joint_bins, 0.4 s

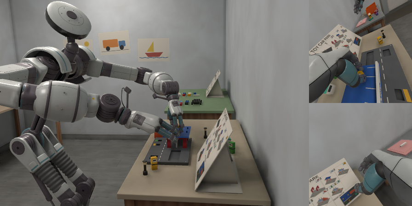R joints 80 92 -69 119 27 -28 132, 706 -465 252, 57 57 -59, 71 -70 0, 49, tips 21 23 153, 30 93 154, 6 93 154. L joints 98 46 -84 109 76 -48 -3, 680 38 115, 2 -4 -100, -43 90 -4, 14, tips 28 -42 152, 30 -77 155, 5 -76 154. Torso joints 439. Base. Camera 849 -1588 601, -17 97 -20, 99 16 -4

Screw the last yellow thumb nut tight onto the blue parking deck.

128 128 128 128 128 128 128 106 128 128 128 128 128 128 128 128 128 131 126 126 119 158 124 82 0 125 128 128 128 128 127 128 127 129 127 128 128 128
